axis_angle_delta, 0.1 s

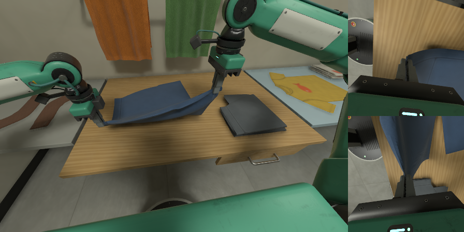R 458 -208 1026, 0 1 -100, 100 3 0, 2. L 467 224 910, 0 0 -100, 100 4 0, 4. Base. Head -9 46. Camera 134 -12 1251, 69 -10 -72, -15 -99 0

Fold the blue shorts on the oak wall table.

right position: -3.4 -0.1 -0.2; rotation: -0.10 0.99 0.10 0.3; gripper: 0.1
left position: -2.5 0.0 -0.1; rotation: -0.16 0.99 -0.04 0.3; gripper: 0.3
base: 0.0 0.0 0.0
